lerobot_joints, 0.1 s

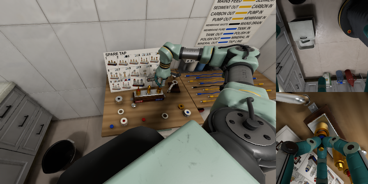R joints 80 72 -90 105 -126 99 91, 428 -431 140, -1 -1 -100, -5 100 -1, 3, tips 0 -10 146, 7 4 146, -8 5 146. L joints 115 77 -91 123 -122 134 -91, 344 384 338, 0 0 -100, 0 -100 0, 142, tips 0 82 147, 71 -41 147, -71 -41 147. Torso joints 401. Base. Head -32 50. Camera 90 -41 651, 54 -34 -77, -53 -85 0
{"right_j1.pos": 80.1, "right_j2.pos": 71.8, "right_j3.pos": -90.1, "right_j4.pos": 104.9, "right_j5.pos": -126.2, "right_j6.pos": 98.7, "right_j7.pos": 90.5, "right_grip.pos": 2, "right_thumb_x.pos": 0.0, "right_thumb_y.pos": -10.1, "right_thumb_z.pos": 146.3, "right_index_x.pos": 7.4, "right_index_y.pos": 4.3, "right_index_z.pos": 146.4, "right_middle_x.pos": -8.4, "right_middle_y.pos": 4.8, "right_middle_z.pos": 146.2, "left_j1.pos": 114.5, "left_j2.pos": 76.6, "left_j3.pos": -91.2, "left_j4.pos": 123.0, "left_j5.pos": -122.1, "left_j6.pos": 133.9, "left_j7.pos": -90.8, "left_grip.pos": 100, "left_thumb_x.pos": 0.0, "left_thumb_y.pos": 82.0, "left_thumb_z.pos": 146.6, "left_index_x.pos": 71.1, "left_index_y.pos": -41.1, "left_index_z.pos": 146.5, "left_middle_x.pos": -71.1, "left_middle_y.pos": -41.0, "left_middle_z.pos": 146.5, "t1.pos": 400.8, "forward.pos": 0.0, "left.pos": 0.0, "turn_left.pos": 0.0, "pan.pos": -31.7, "tilt.pos": 50.1}

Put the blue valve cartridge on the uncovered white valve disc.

{"right_j1.pos": 79.2, "right_j2.pos": 71.7, "right_j3.pos": -90.1, "right_j4.pos": 104.7, "right_j5.pos": -126.2, "right_j6.pos": 97.7, "right_j7.pos": 91.0, "right_grip.pos": 0, "right_thumb_x.pos": 0.0, "right_thumb_y.pos": -2.1, "right_thumb_z.pos": 142.0, "right_index_x.pos": -3.6, "right_index_y.pos": -1.9, "right_index_z.pos": 139.2, "right_middle_x.pos": 1.9, "right_middle_y.pos": -0.6, "right_middle_z.pos": 140.0, "left_j1.pos": 114.5, "left_j2.pos": 76.6, "left_j3.pos": -91.2, "left_j4.pos": 123.0, "left_j5.pos": -122.1, "left_j6.pos": 133.9, "left_j7.pos": -90.8, "left_grip.pos": 100, "left_thumb_x.pos": 0.0, "left_thumb_y.pos": 82.0, "left_thumb_z.pos": 146.6, "left_index_x.pos": 71.1, "left_index_y.pos": -41.1, "left_index_z.pos": 146.5, "left_middle_x.pos": -71.1, "left_middle_y.pos": -41.0, "left_middle_z.pos": 146.5, "t1.pos": 400.8, "forward.pos": 0.1, "left.pos": 0.0, "turn_left.pos": 0.0, "pan.pos": -31.7, "tilt.pos": 50.1}
